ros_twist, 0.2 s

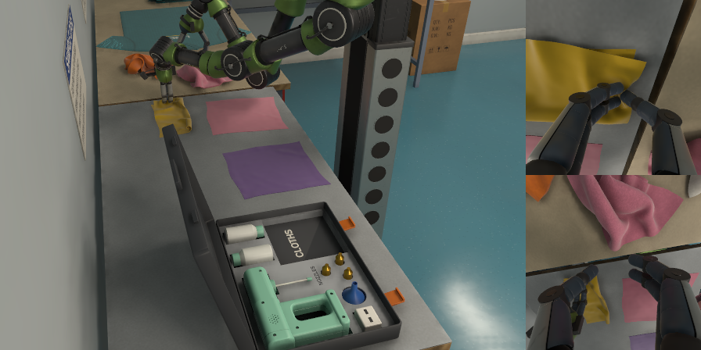R 400 -489 148, -2 0 -100, -100 3 2, 42, tips 0 -30 146, 12 29 146, -12 29 146. L 525 -365 22, 0 -3 -100, 8 -100 3, 0, tips 0 18 143, 12 5 144, -12 5 144. Base. Camera 563 1454 884, -18 -81 -56, -98 22 0

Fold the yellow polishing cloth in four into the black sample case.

right_twist: {linear: {x: 0.000, y: 0.000, z: 0.000}, angular: {x: 0.00, y: 0.00, z: 0.00}}
right_gripper: {position: 0.042}
right_thumb: {thumb_x: 0.000, thumb_y: 0.000, thumb_z: 0.000}
right_index: {index_x: 0.000, index_y: 0.000, index_z: 0.000}
right_middle: {middle_x: 0.000, middle_y: 0.000, middle_z: 0.000}
left_twist: {linear: {x: 0.002, y: -0.002, z: 0.000}, angular: {x: -0.02, y: -0.02, z: 0.00}}
left_gripper: {position: 0.000}
left_thumb: {thumb_x: 0.000, thumb_y: 0.000, thumb_z: 0.000}
left_index: {index_x: 0.000, index_y: 0.000, index_z: 0.000}
left_middle: {middle_x: 0.000, middle_y: 0.000, middle_z: 0.000}
cmd_vel: {linear: {x: 0.000, y: 0.000}, angular: {z: 0.00}}
